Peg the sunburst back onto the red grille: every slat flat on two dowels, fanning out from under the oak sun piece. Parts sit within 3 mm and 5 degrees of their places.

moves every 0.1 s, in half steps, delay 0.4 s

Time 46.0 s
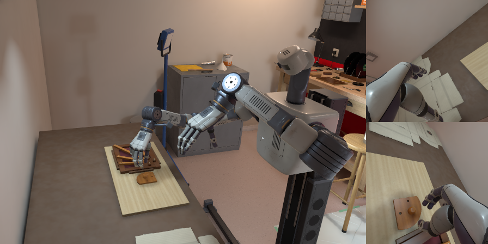C522 R465677560500600501458500409032t515523625i524570625m506571625r490540566l479539559e526658636 L518612478500600500594500534096t515512623i521394624m504394625r487393622l472396602e593588426

hold
hold
R500512502
R501526504
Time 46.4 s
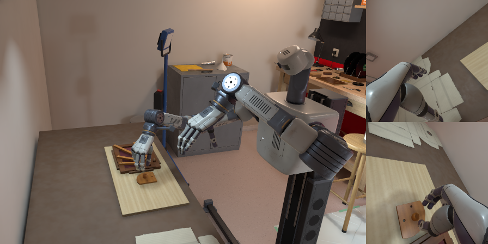C522 R467679557500600500457500410032t515523625i524570625m506571625r490540566l479539559e527660636 L518612478500600500594500534096t515512623i521394624m504394625r487393622l472396602e593588426

R501538504
R502540502502502500500
R500534500
R500524500500500500500
R500516500
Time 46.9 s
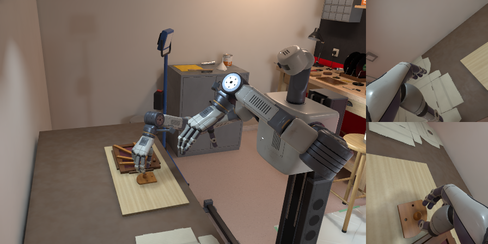C522 R467682558500600500457500410032t515523625i524570625m506571625r490540566l479539559e528661636 L518612478500600500594500534096t515512623i521394624m504394625r487393622l472396602e593588426

R500510500
hold
hold
hold
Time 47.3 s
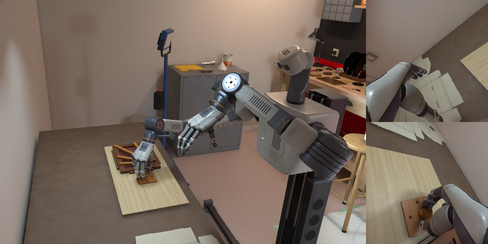C522 R467689558500600500457500410032t515523625i524570625m506571625r490540566l479539559e530663636 L518612478500600500594500534096t515512623i521394624m504394625r487393622l472396602e593588426

R500500500t500506499i500496500m500496500
hold
Rt500506500m500496501
Ri500496500m500496500
Rt500503500i500496500m500495500
Rt500504500i500496500m500495500
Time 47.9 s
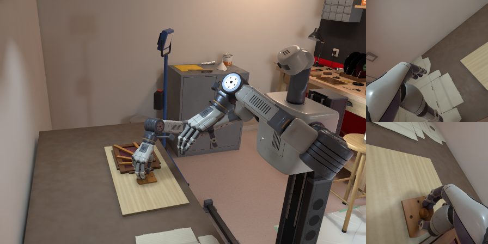C522 R467690558500600500457500410026t515527624i524568625m506568625r490540566l479539559e530664636 L518612478500600500594500534096t515512623i521394624m504394625r487393622l472396602e593588426

Rt500504500i500496500m500495500
Rt500499500i500498500m500498500
Rt500504499m500498499r500500499l500500499
Rr500500497l500500498
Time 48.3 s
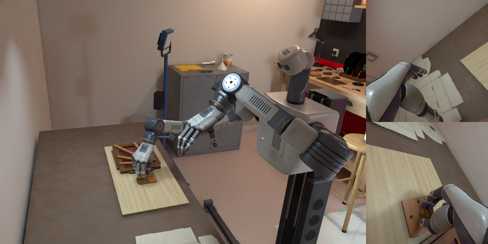C522 R467690558500600500457500410017t515531625i524563625m506563626r490540566l479539559e530664636 L518612478500600500594500534096t515512623i521394624m504394625r487393622l472396602e593588426

R500498500t501507499i499498500m500498499l500500497
R500490500r500500497
R500478500m500497499r500500498l500501498
R500468500t500505499i500497499r500501498
R499456506
R499448516
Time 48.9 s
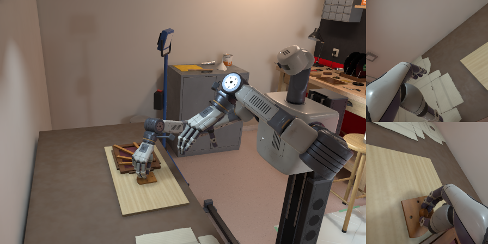C522 R467689558500600500457500410016t515531625i524563626m506562625r490540563l479539557e530663636 L518612479500600500594500534096t515512623i521394624m504394625r487393622l472396602e593588426

R500448540
R501462569
R500476589
R501490597
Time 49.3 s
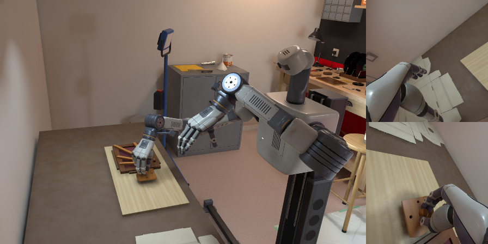C522 R467684558500600500457500410016t515531625i524563626m506562625r490541561l479540556e528661637 L518612478500600500594500534096t515512623i521394624m504394625r487393622l472396602e593588426

R499500593
R500508577
R501516557
R501524533
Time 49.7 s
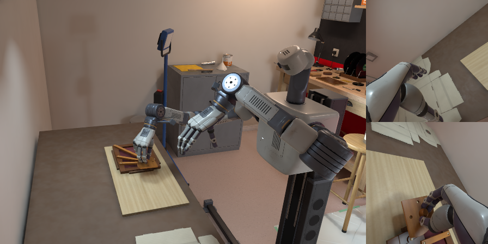C522 R467675570500600500456500410016t515531625i524563626m506562625r490541561l479540556e530657645 L518612478500600500594500534096t515512623i521394624m504394625r487393622l472396602e593588426

R500526514
R499520504
R498510500
hold
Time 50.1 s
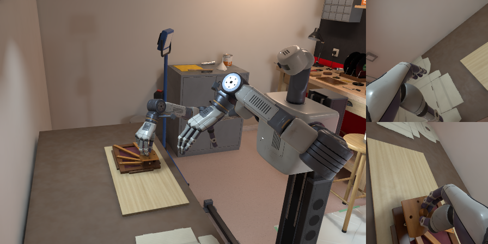C522 R467676587500600500457500410016t515531625i524563626m506562625r490541561l479540556e537654655 L518612479500600500594500534096t515512623i521394624m504394625r487393622l472396602e593588426

R500502500
hold
hold
R500502500
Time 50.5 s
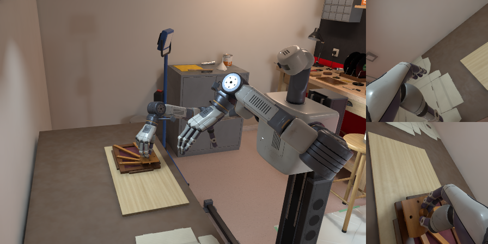C522 R467681588500600500457500410016t515531625i524563626m506562625r490541561l479540556e538655656 L518612478500600500594500534096t515512623i521394624m504394625r487393622l472396602e593588426

R500504500
R500506500
R500506500
R500506500
R500506500
R500508500
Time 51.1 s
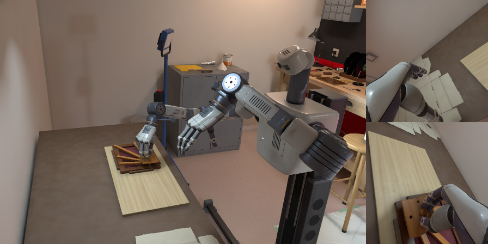C522 R467681588500600500457500410016t515531625i524563626m506562625r490541561l479540556e539656656 L518612478500600500594500534096t515512623i521394624m504394625r487393622l472396602e593588426

R500508500
R500506500
R500504500
hold
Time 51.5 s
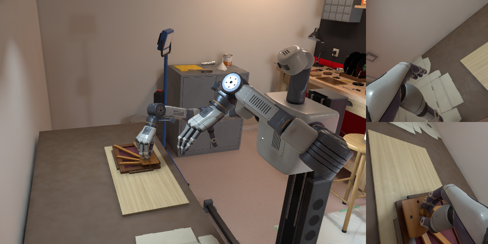C522 R467683588500600500457500410016t515531625i524563626m506562625r490541561l479540556e539656656 L518612478500600500594500534096t515512623i521394624m504394625r487393622l472396602e593588426

hold
Rt500504499m500498500
R500502500t500501500i500499500m500499500
Rt500499500i500501500m500501500
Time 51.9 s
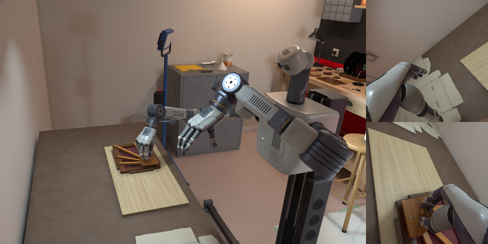C522 R467684588500600500457500410016t515531625i524562626m506562625r490541561l479540556e539656656 L518612478500600500594500534096t515512623i521394624m504394625r487393622l472396602e593588426

Rt500497500i500504500m500503500
Rt500495500i500506500m500506500
Rt500488500i500510500m500511500r500500502l500500502
Rt500487500i500507500l500499503
Rt500488499m500508499
Rm500505499r500500502l500499502
Rt500500499
R500500500t500504500m500499500
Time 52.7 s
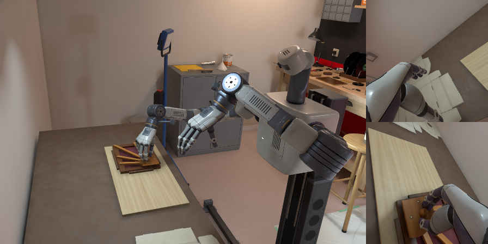C522 R467684588500600500457500410035t515522625i524572626m506571626r490541563l478540557e539656656 L518612478500600500594500534096t515512623i521394624m504394625r487393622l472396602e593588426

R500492500m500497501r500499501
R500482500t500504501i499500500
R502466500r500499501
R505454505t500501500
R512440512
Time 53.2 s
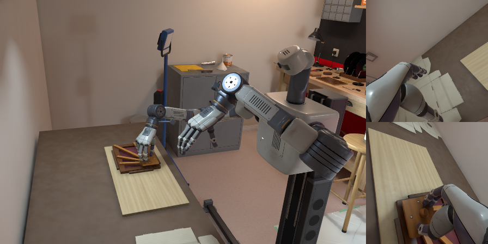C522 R467684588500600500457500410042t515517624i524572626m506576625r490541565l478539559e539656656 L518612478500600500594500534096t515512623i521394624m504394625r487393622l472396602e593588426

R521430522i501500500
R533422532
R544422539
R546434540
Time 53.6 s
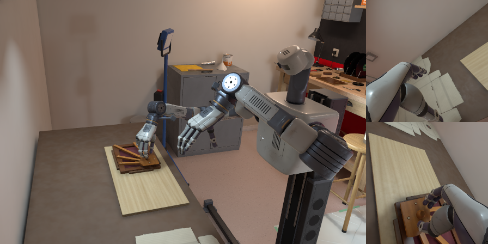C522 R467677589500600500457500410037t515521625i523572626m506573626r491540566l478539559e538653657 L518612478500600500594500534096t515512623i521394624m504394625r487393622l472396602e593588426

R541446537e530458541
R530464529
R521476522
hold
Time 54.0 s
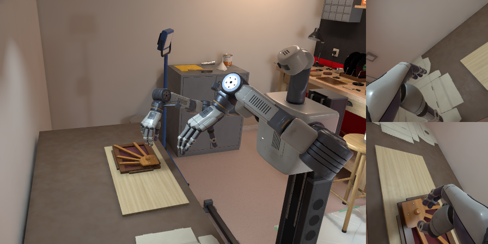C522 R475661596500600500457500410037t515521624i524572626m506573626r491540566l478539559e542645665 L518612478500600500594500534096t515512623i521394624m504394625r487393622l472396602e593588426

R504496503
hold
hold
hold
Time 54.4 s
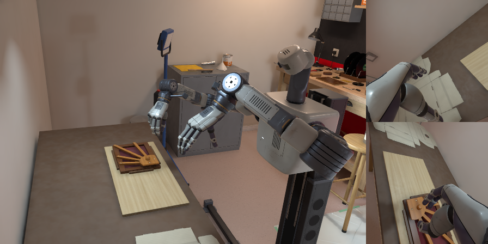C522 R481654601500600500457500410037t515521624i524572626m506573626r491540566l478539559e546640670 L518612478500600500594500534096t515512623i521394624m504394625r487393622l472396602e593588426

hold
hold
hold
hold
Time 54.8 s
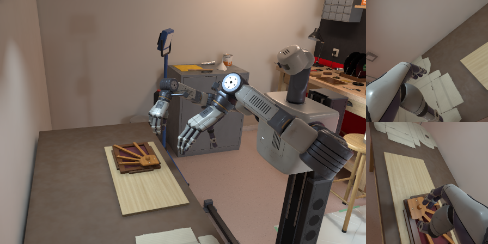C522 R481654601500600500457500410037t515521624i524572626m506573626r491540566l478539559e546640670 L518612478500600500594500534096t515512623i521394624m504394625r487393622l472396602e593588426

hold
hold
hold
hold
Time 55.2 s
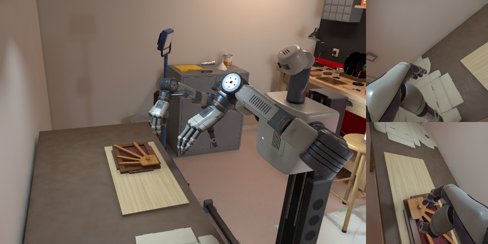C522 R481654601500600500457500410037t515521624i524572626m506573626r491540566l478539559e546640670 L518612478500600500594500534096t515512623i521394624m504394625r487393622l472396602e593588426

done
